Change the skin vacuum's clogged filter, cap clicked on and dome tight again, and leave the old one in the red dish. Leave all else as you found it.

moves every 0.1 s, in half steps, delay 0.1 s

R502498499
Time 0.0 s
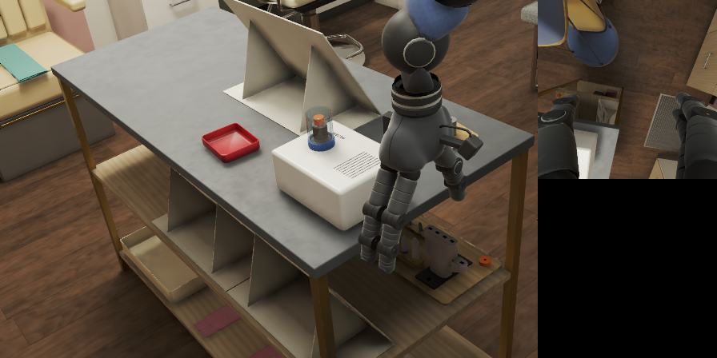C534 R533651440500600500429500430153t500408677i515590678m485590678e563558545

B504503500
B515509500
B526515500
B529517500
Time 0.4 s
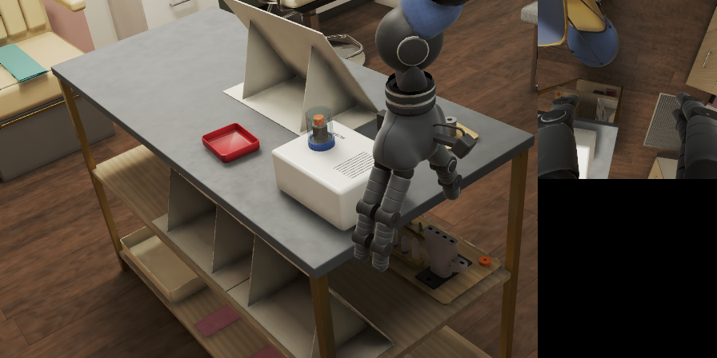C534 R529650441500600500429500430153t500408677i515590678m485590678e559558546

B524514500
B513508500
hold
hold
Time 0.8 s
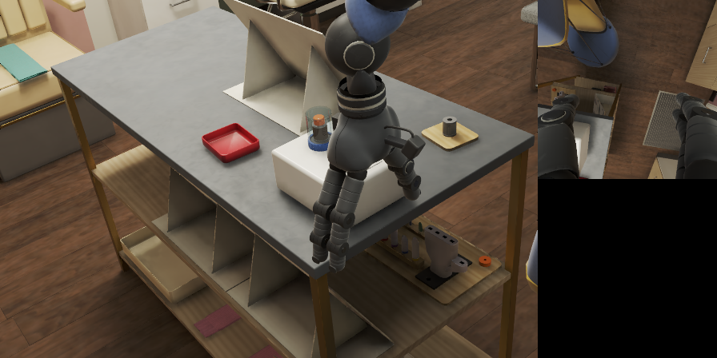C534 R517652445501600499429501430153t500408677i515590678m485590678e548558548

hold
hold
R494502527500506500500t500503500i500497500m500497500e522472521
R494500552500514500500t500512500i500489500m500489500e548442540
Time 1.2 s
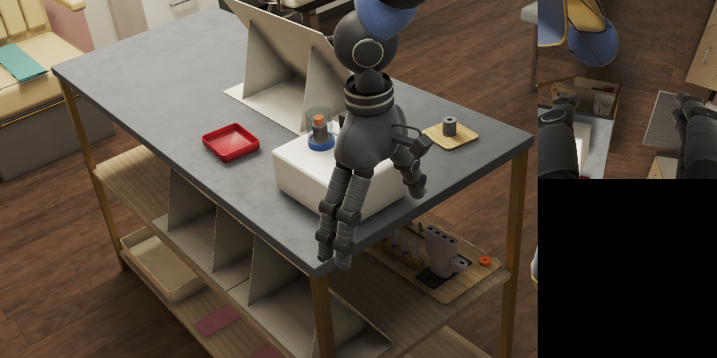C534 R518651445501600500428500430153t500408677i515590678m485590678e548558548

R493496576500520500500i500489500m500488500e565426554
R490498596500526500500t500510499i500490499m500489499e579422559
R486498612498530501500t500507499i500490499m500490499e575442575
R483500617498530501500t500507500i500489500m500489500e553484588
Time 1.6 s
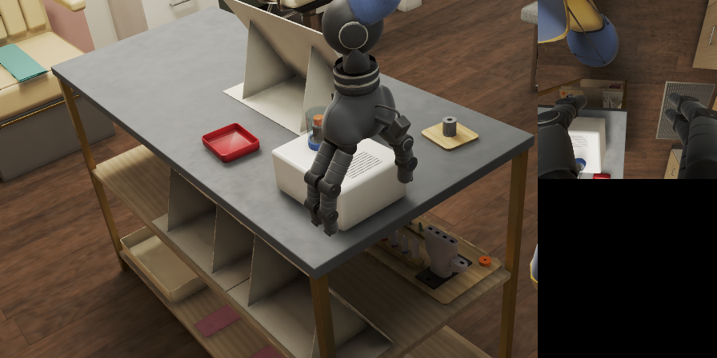C534 R516652463500600500418500443132t500422677i515576678m485575678e562542558

R480502621500530500500t500506500i500488500m500488500e538508593
R480504621500532500500t500507500i500488500m500488500e535516588
R481502619500532500500t500507500i500488500m500488500e541512581
R483502617502532500500t500508500i500490500m500495500e556484558
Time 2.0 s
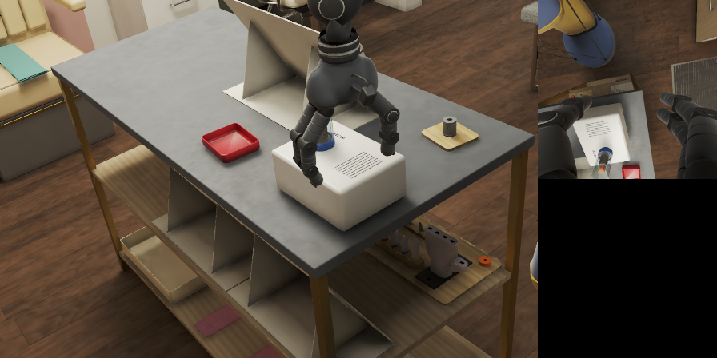C534 R511653490500600499406500465108t500431677i515562678m485561678e572541577

R484500615502532500500t500508500i500495500m500495500e556480550
R481500617502532500500t500509500i500496500m500496500e548496558
R479502618502532500500t500509500i500498500e539512560
R479502618502532500500t500505500i500492500m500494500e538516558
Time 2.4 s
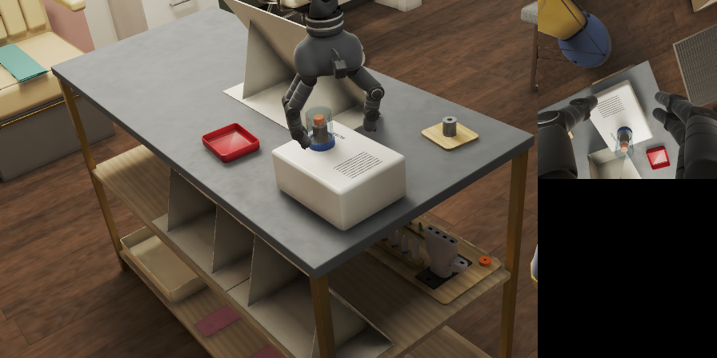C534 R508654517500600499401500488091t500441677i515554678m485554678e584540591

R482502615502530500500t500499500i500499500m500499500e535516553
R482502613502530500500t500501500i500498500m500498500e534516549
R483502599502526500500t500502500i500503500m500502500e528516539
R485500583502522500500e520514529
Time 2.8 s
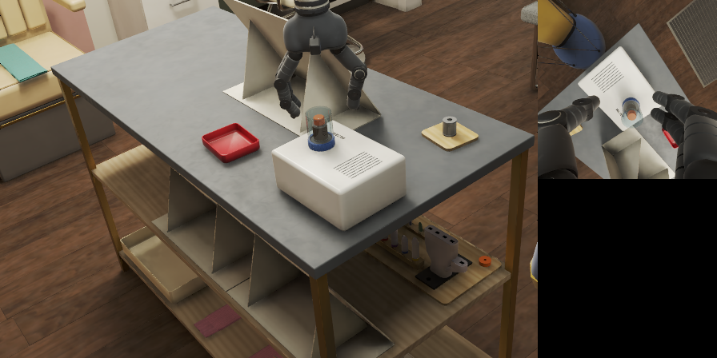C534 R504655543500600499401500512085t500443677i515551678m485552678e593543603

R489498557502516500500m500501500e512508517
R492500535502512500500
R494498515
R499498504
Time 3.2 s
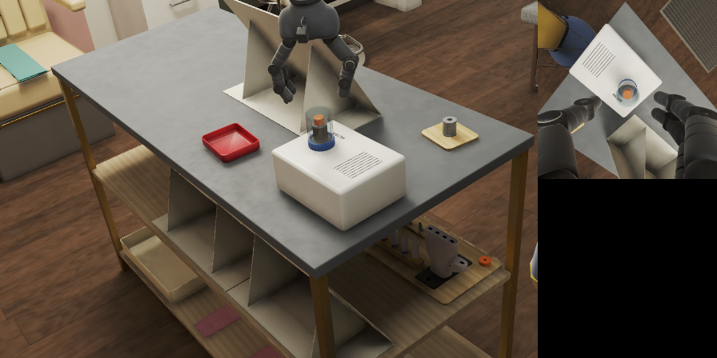C534 R502655555500600499403500522085t500445677i515553678m485553678e596545608

hold
hold
hold
hold
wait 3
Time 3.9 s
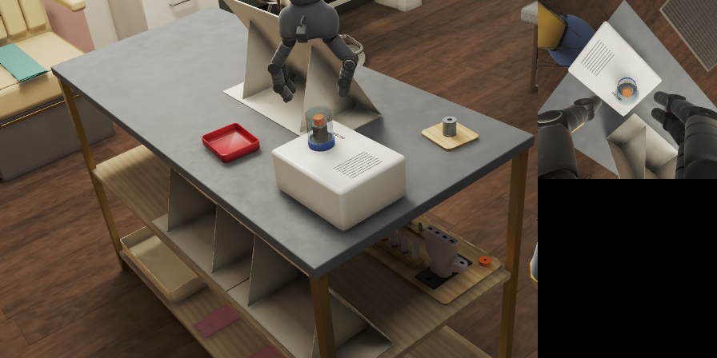C534 R502655556500600499403500523085t500445677i515553678m485553678e597545609

R499496494
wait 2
R501498496
hold
R501502496t500504500i500496500m500496500
R501520496500502500500t500506500
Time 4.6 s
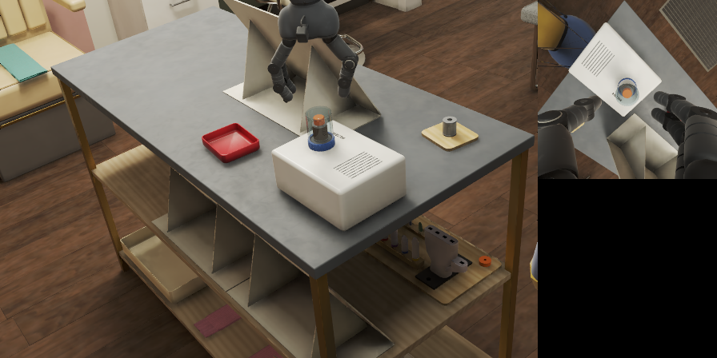C534 R502655555500600499403500523085t500445677i515553678m485553678e597545608

R503544497t500508500i500494500m500494500
R504568499500504500500t500502500i500497500m500497500e481540518
R504582501t500505500i500495500m500495500e477546519
R502586499500504500500i500495500m500495500e475552521
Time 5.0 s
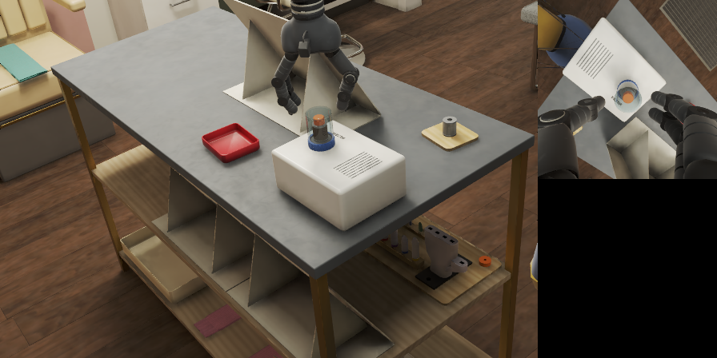C534 R502662555500600499403500524074t500452677i515548678m485548678e594550611

R501578496500506500500t500511498i500492499m500492499e475552519
R501562496t500502500i500498500m500497500e480542514
R501544496
R501524496
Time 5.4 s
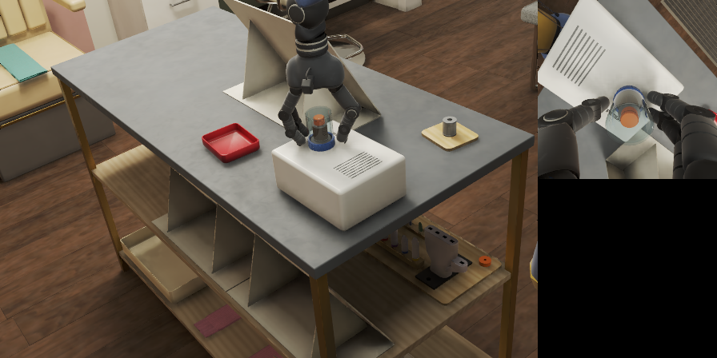C534 R503682555501600499404501528060t500459676i515541678m485541677e589560614

R503526497500500500500t500496501m500503501
R500528498
R500530498t500494502m500502502
Rt500494502i500503502m500503502
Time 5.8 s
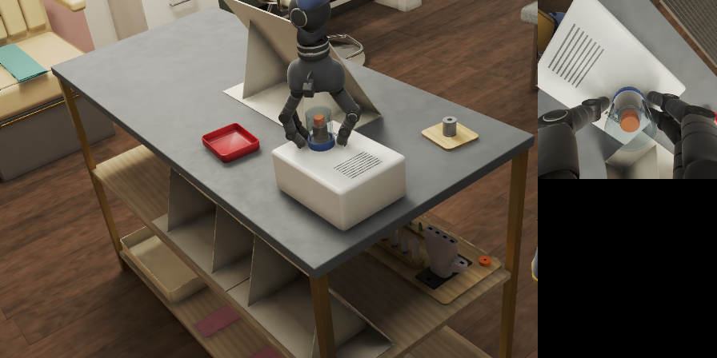C534 R503682555500600500404500528059t500459675i515541677m485541677e588561614

Rt500494502m500504502
Rt500493502i500504502
Ri500505502m500505502
Rt500493502m500506502
Rt500492502i500506502
R503528497m500507503
R503520497t500491503i500507503
R503510497m500508503
R503504497t500491502i500508502m500509502
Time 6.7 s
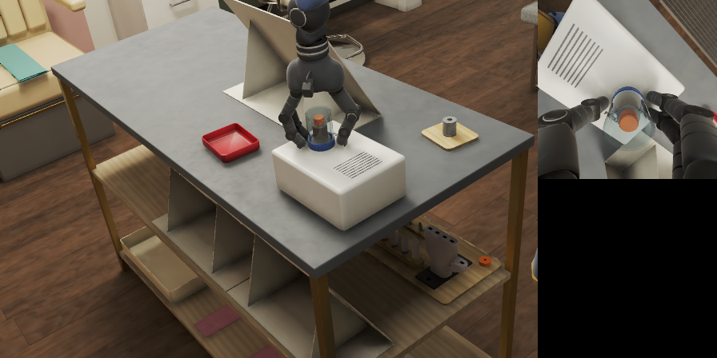C534 R502682555500600500404500528060t500458676i515540678m485540677e589561614

R503502497t500493501
Rm500507501
Rt500498499i500501500m500501500
R501502496t500510498i500491498m500491498
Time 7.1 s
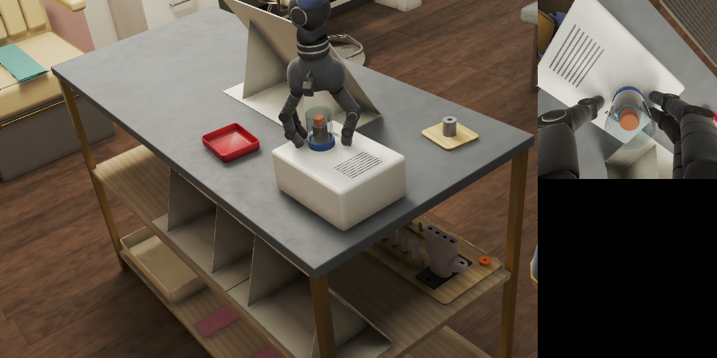C534 R503681555500600500404500528073t500450678i515545679m485545679e589561615

Rt500522495i500482496m500482496
Rt500530492i500475494m500475494
R500498498t500522494i500481496m500481496
R499486496t500518495i500481496m500482496
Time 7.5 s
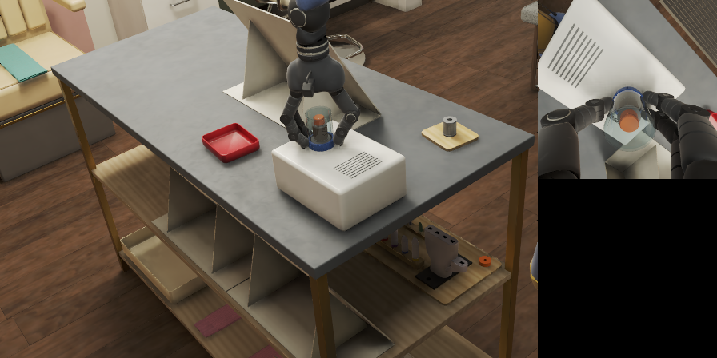C534 R502682555500600500404500528045t500466674i515533677m485533676e589561615

R495478495
R497478495t500520495i500481496m500482496
Ri500481495m500482495
R499482496500498500500t500522494
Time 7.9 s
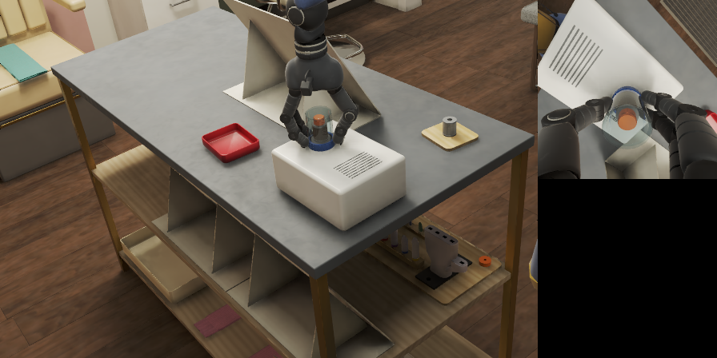C534 R502681555500600499404501528044t500465676i515531678m485531678e589561614

R499484496500496500500
R499486496502492500500
R499486496501486502500e504486493
R499486498500468502500e506482493
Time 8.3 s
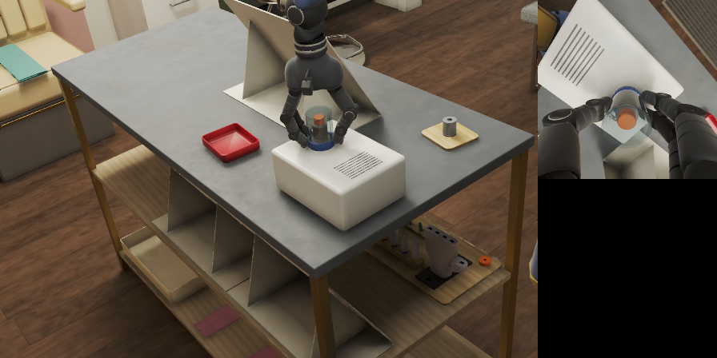C534 R502681555500600500403501524044t500465676i515531678m485530678e589560614

R500484498500450500500
R500486498502428500500
R500486498502412500500e506472483
R500486498500406500500e509466479
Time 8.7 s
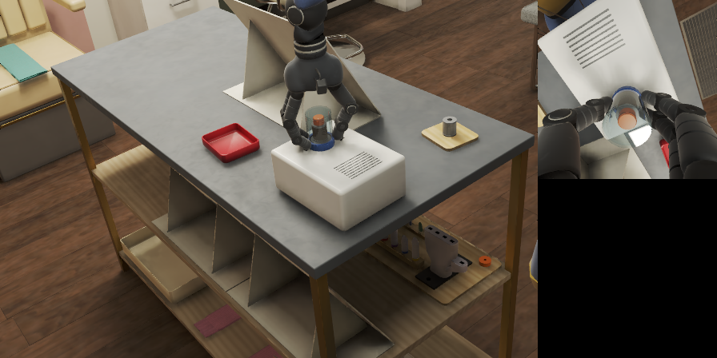C534 R502681555500600500402500481044t500465676i515531678m485531678e589557612

R500484498500402500500e507466479
R500484498500404500500e507468479
R500486498500402502500e507468477
R500486498500402502500e507468477
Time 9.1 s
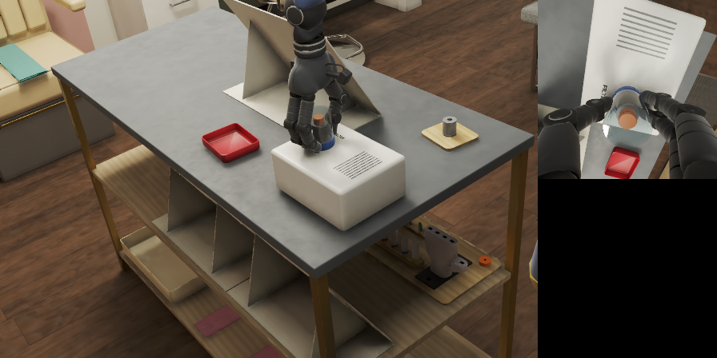C534 R502680555501600500440500420044t500465676i515531678m485531678e590550606

R500484498500400502500e506468475
R499484498500400500500e504468472
R499484498500400500500e504468472
R499484498500400502500e505468470
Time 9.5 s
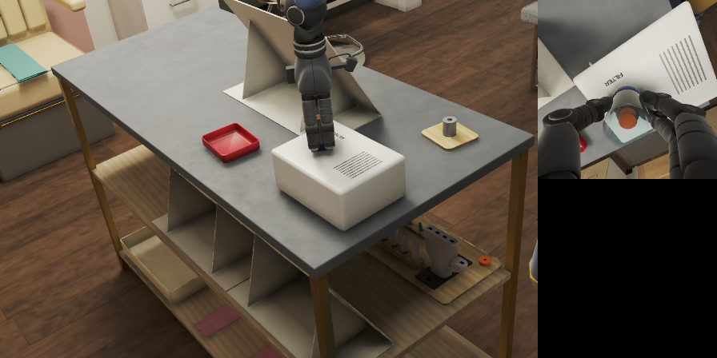C534 R502680555501600500513500401044t500465676i515532679m485531678e590543600

R499484496500402502500e505468470
R499484496500400500500e503470468
R499484496500400500500e504470466
R499486496500400500500e504470466
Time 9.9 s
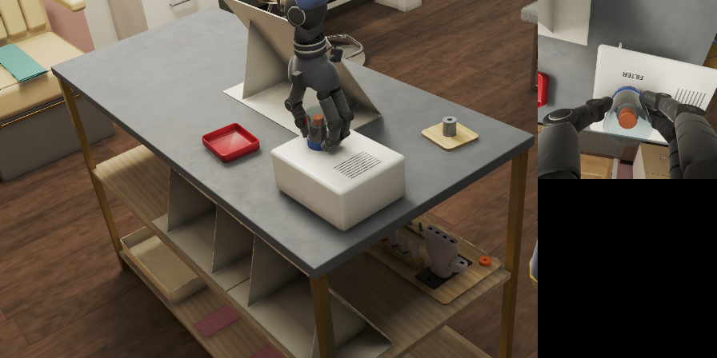C534 R501680555500600501577500437044t500465676i515532679m485531678e591536593

R499484496500400500500e504470464
R501484496500400500500e505470462
R501486496500402500500e503472462
R501486496500400500500e501472459
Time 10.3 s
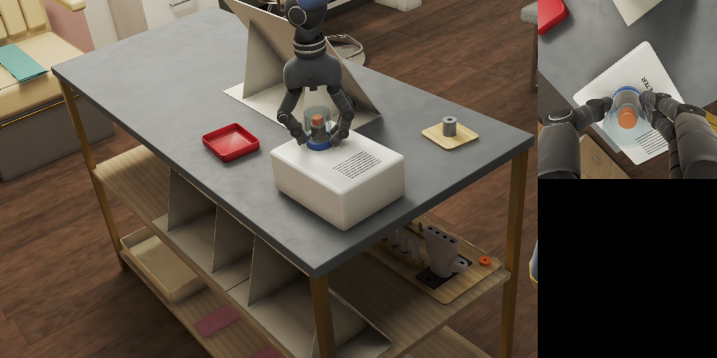C534 R501680555500600500600500507044t500465676i515532679m485531678e591529585

R501486496500400500500e501474459
R503486495500400500500e500476457
R503486495500400500500e498476454
R501486494500400500500
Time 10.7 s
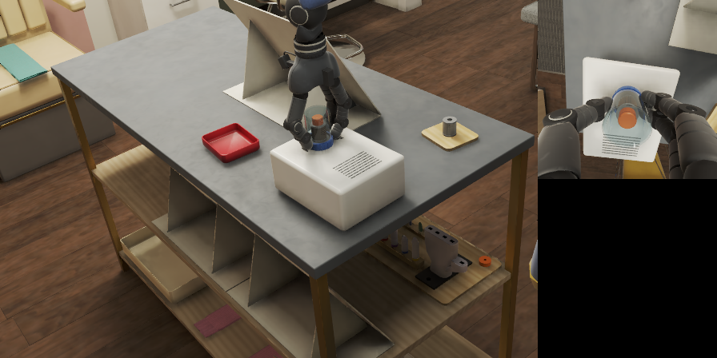C534 R501680555499600500568500574044t500465676i515532679m485531678e591523576

R503486495500400500500
R503488497500400500500e497482452
R503488497500400500500
R503488495500400500500
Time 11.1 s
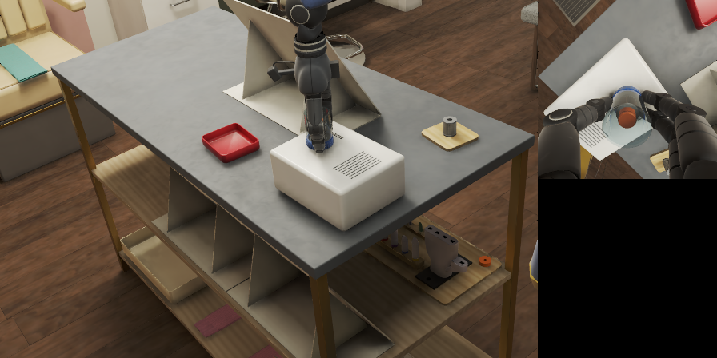C534 R501680555499600500507500600044t500465676i515532679m485531678e591519565

R503488497500398500500
R503488497500412500500e493488451
R503488497500452500500e495494470
Re497500493
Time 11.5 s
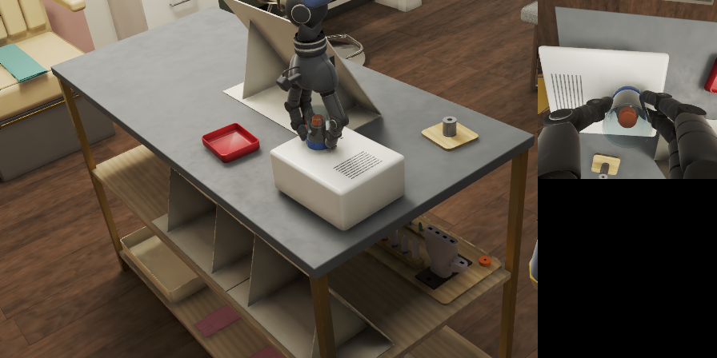C534 R501679555499600500436500576044t500465676i515532679m485531678e589515554

R503490497
hold
hold
hold
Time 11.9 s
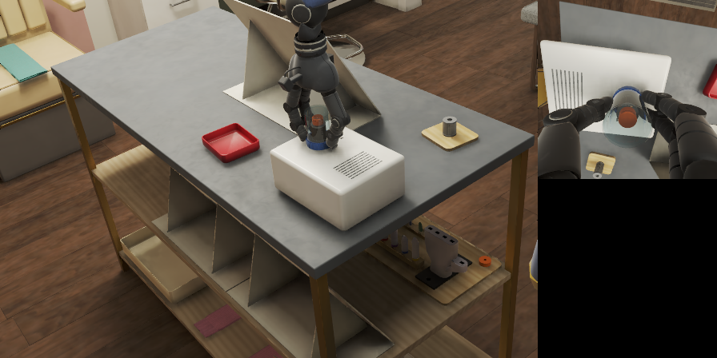C534 R501679555499600499434500575044t500465676i515532679m485531678e589515553

R503488497t500513496i500488497m500489497e501504515
Rt500502500i500498500m500498500e502508525
R500488498t500499500i500501500m500501500e501508529
R502488499500510498500t500496500i500501499m500501499e501510531
R503496497500546498500t500495500i500503499m500503499
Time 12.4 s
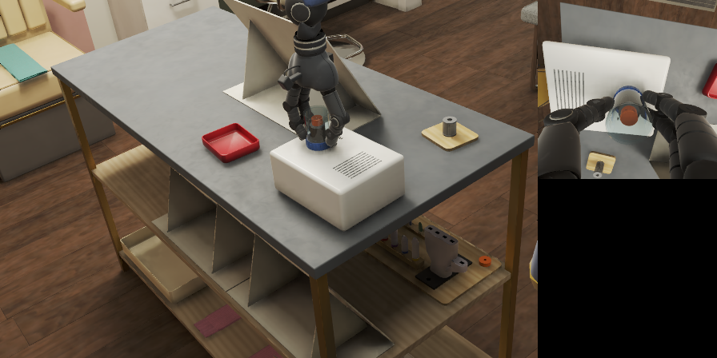C534 R501678555499600499434500575046t500466676i515534679m485533679e590515557

R501500496500584500500t500495500i500505499m500505499
R500500498500600500500t500498500m500504500e502538589
R500500500500600500500t500499500
R500500500500600498500m500501500
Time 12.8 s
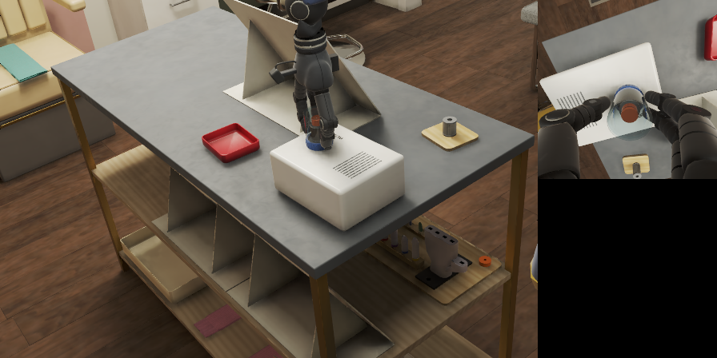C534 R501678555499600500471500596055t500461676i515538678m485537678e592520569

R501498496500598498500i500499500
R499498494502596500500i500499500
R499498496502598500500
R500498498500600498500e495530538
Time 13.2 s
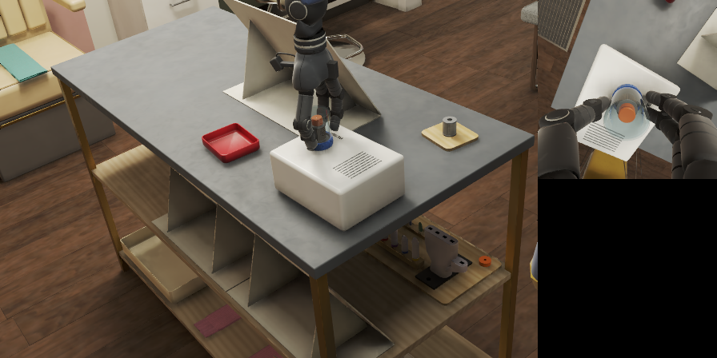C534 R501678555500600499545501589056t500460676i515539678m485539678e592526582

R500498500500600498500
R499498498500598500500
R499498498500598500500e495530538
R500498498500598500500
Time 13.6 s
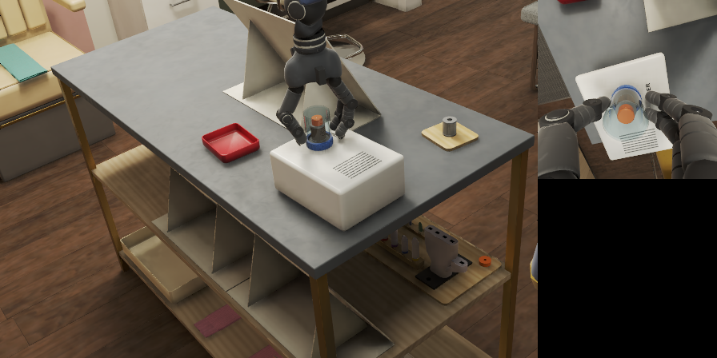C534 R501678555500600500594500533056t500460676i515539678m485539678e592533591

R499498498500600500500
R500498498500600498500e493534529
R500498498500598498500
R501498496502598500500e494532527
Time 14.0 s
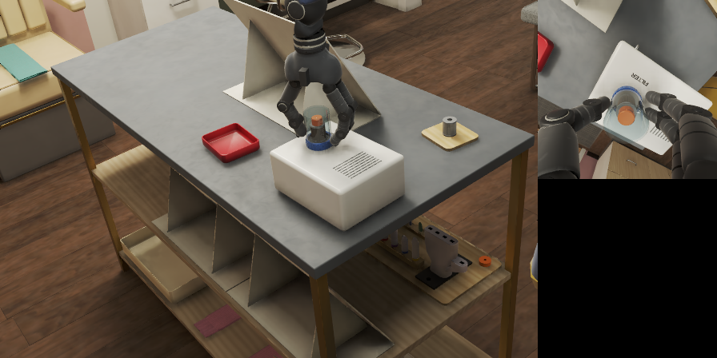C534 R501678555500600500592500460056t500460676i515539678m485539678e592539598

R500500498500598500500
R500498498500598500500e492532525
R500498498500600498500
R501498496500600498500e493532523
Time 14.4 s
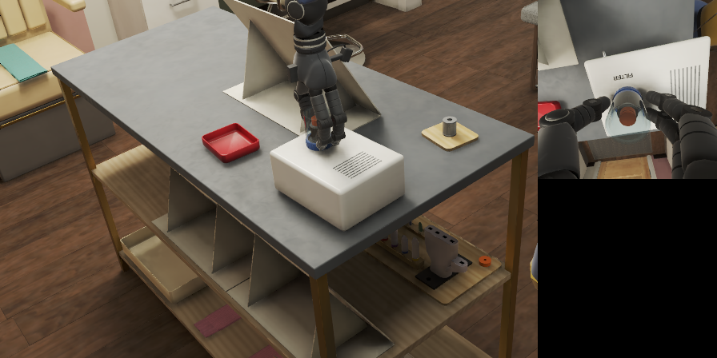C534 R501678555500600500531500405056t500460676i515539678m485539678e591546605

R501500496500598500500
R500498498500596500500e497530522
R503498497500592500500e498514510
R501496496500586500500
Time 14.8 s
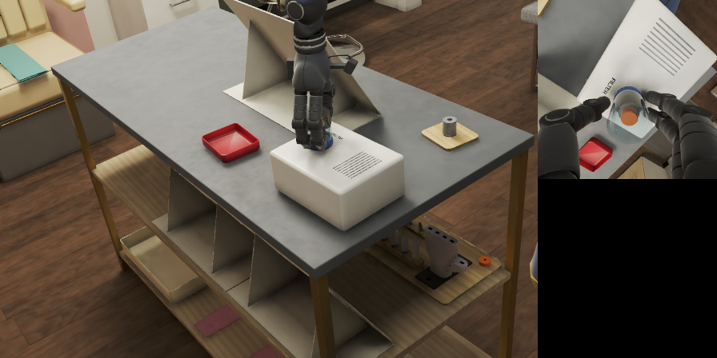C534 R502678556500600500458500409056t500460676i515539678m485539678e590553610

R501496494500586500500e495522513
R501500496500590500500
R500500498500588500500e494528517
R500498498500554500500
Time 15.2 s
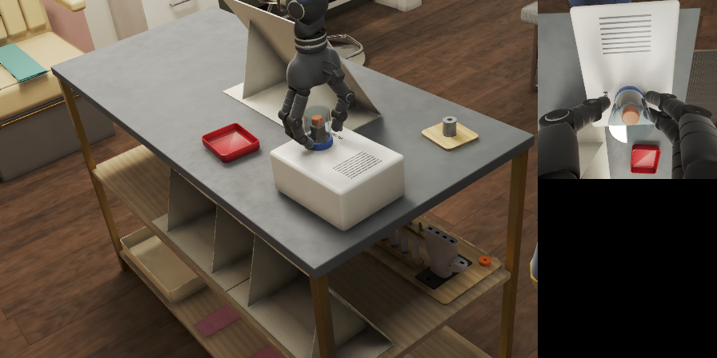C534 R502678555500600500410500456056t500460676i515539678m485539678e590557612

R499498496500518500500
hold
hold
Rt500504500i500496500m500496500
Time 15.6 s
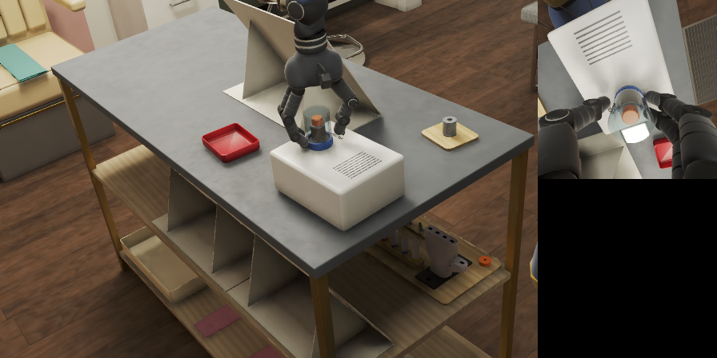C534 R502678555500600500402500479056t500460676i515539678m485539678e589558613

R500496498500498500500t500511500i500489500m500489500
Rt500505499i500495499m500496499
R501498496500496500500t500512497i500490498m500491498
R501498496500490500500t500518494i500484495m500485496
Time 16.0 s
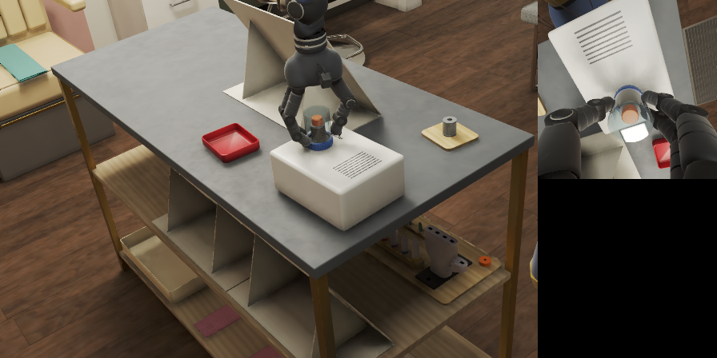C534 R502678555500600500402500478045t500467676i515534679m485534678e590558613

R500498498500480500500t500519494i500483495m500484496
R500496498500450500500t500521493i500480495m500481495e500486490
R501496496500418500500
R501496496502404500500e503474480
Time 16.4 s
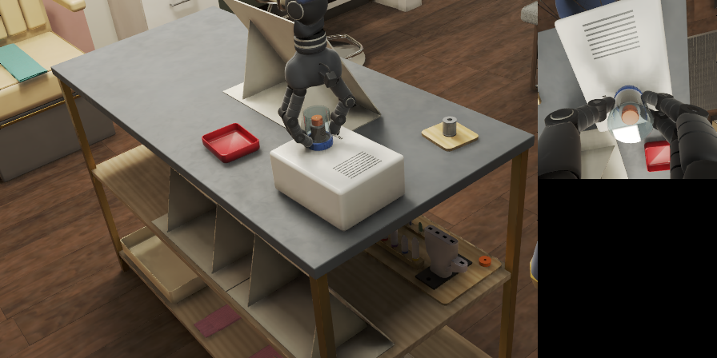C534 R502678555500600499409500459042t500469675i515533678m485533677e590557612

R501496496502402500500
R503496495500404500500e501472478
R503496495500402500500
R503498495502400500500e502472476
